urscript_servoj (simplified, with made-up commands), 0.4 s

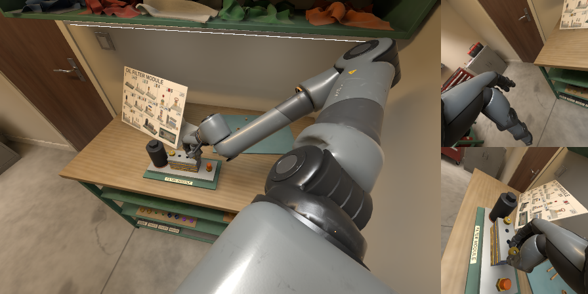R joints 35 105 -71 141 24 -43 87, 452 -294 120, 0 0 -100, 100 -4 0, 16, tips 16 31 123, 25 61 124, 6 65 125, -13 41 57. L joints 20 47 -7 128 39 -97 36, 541 272 255, 0 0 -100, -100 0 0, 96, tips 17 13 122, 29 -106 123, 6 -107 125, -18 -107 121. Torso joints 731. Base. Head -48 48. Camera 102 -59 625, 45 -50 -74, -74 -67 0
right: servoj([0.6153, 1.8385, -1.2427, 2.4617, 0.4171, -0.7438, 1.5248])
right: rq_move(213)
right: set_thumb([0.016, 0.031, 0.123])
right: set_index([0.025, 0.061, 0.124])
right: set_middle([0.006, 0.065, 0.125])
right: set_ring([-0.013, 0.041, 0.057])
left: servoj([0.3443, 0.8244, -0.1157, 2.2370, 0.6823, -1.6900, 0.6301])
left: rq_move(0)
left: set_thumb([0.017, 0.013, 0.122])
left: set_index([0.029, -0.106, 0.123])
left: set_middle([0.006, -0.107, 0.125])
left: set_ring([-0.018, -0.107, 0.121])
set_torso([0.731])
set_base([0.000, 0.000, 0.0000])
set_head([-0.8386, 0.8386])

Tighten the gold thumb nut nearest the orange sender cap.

right: servoj([0.7963, 1.5132, -1.2801, 2.4414, 0.6333, -1.5643, 2.2042])
right: rq_move(253)
right: set_thumb([0.019, 0.047, 0.118])
right: set_index([0.025, 0.055, 0.122])
right: set_middle([0.006, 0.056, 0.121])
right: set_ring([-0.013, 0.042, 0.056])
